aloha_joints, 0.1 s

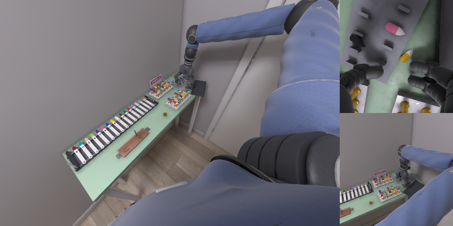R joints 115 56 -126 101 -67 11 -85, 768 -451 15, 7 8 -99, -79 -61 -10, 45, tips 0 -35 159, 15 33 160, -15 33 159. Torso joints 601. Base. Camera 126 -40 572, 58 -27 -77, -42 -91 0
[2.010, 0.985, -2.200, 1.758, -1.170, 0.193, -1.485, 0.29, 0.000, -0.035, 0.159, 0.015, 0.033, 0.160, -0.015, 0.033, 0.159, 0.601, 0.000, 0.000, 0.000]

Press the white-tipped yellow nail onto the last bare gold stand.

[1.999, 0.978, -2.200, 1.755, -1.169, 0.185, -1.474, 0.30, 0.000, -0.035, 0.158, 0.015, 0.034, 0.160, -0.015, 0.034, 0.159, 0.601, 0.000, 0.000, 0.000]
